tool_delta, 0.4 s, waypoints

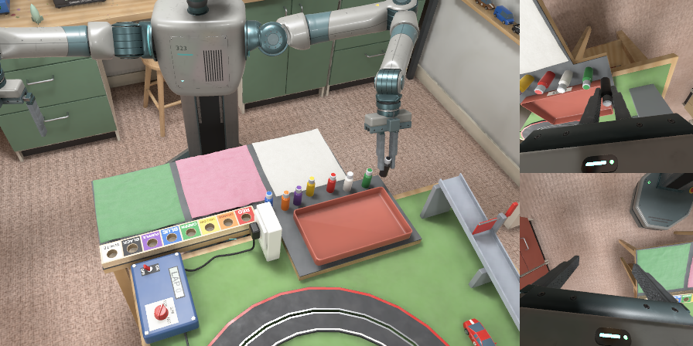R -674 898 950, 0 100 0, 100 0 4, 128. L 404 1033 957, 9 91 -41, 98 0 22, 24. Camera 1130, 1 75 66, 100 -1 0

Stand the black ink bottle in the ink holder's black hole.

R501500500500500500500 L470448448503500503497
